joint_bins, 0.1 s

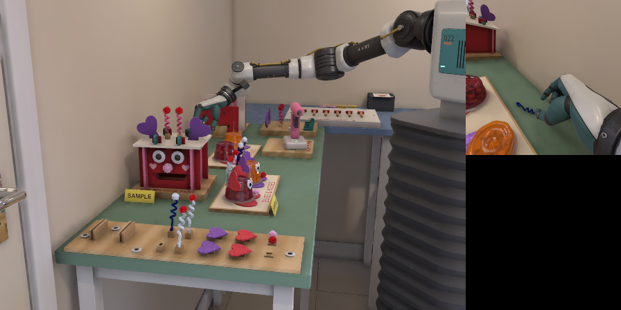R joints 10 69 58 113 -45 -36, 451 -659 65, 33 27 -90, 94 -19 29, 12, tips 15 28 124, 15 66 125, 6 44 74, -10 40 66, -21 39 59. Torso joints 360. Base. Camera 1149 830 434, -46 -85 -27, -88 48 0

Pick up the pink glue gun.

128 127 130 129 128 134 31 128 128 128 128 128 128 128 128 128 128 128 128 128 128 128 128 128 128 128
